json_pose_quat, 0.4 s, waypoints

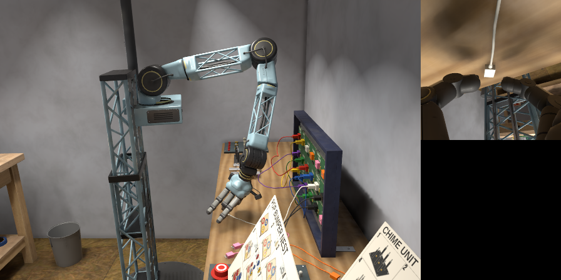R 357 -224 44, -35 25 -90, -68 -73 6, 29, tips 0 -28 157, 30 125 157, 0 25 159, -30 119 162. Base. Camera 186 -1568 753, 7 96 -28, 100 -9 -5
{"arm": {"position": [0.357, -0.224, 0.044], "rotation": [0.054, -0.905, 0.363, 0.213], "gripper": 0.029, "thumb": [0.000, -0.028, 0.157], "index": [0.030, 0.125, 0.157], "middle": [0.000, 0.025, 0.159], "ring": [-0.030, 0.119, 0.162]}, "base": [0.000, 0.000, 0.000]}

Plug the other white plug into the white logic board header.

{"arm": {"position": [0.344, -0.212, 0.008], "rotation": [0.050, -0.904, 0.368, 0.212], "gripper": 0.030, "thumb": [0.000, -0.028, 0.158], "middle": [0.000, 0.025, 0.160], "ring": [-0.030, 0.124, 0.156]}}
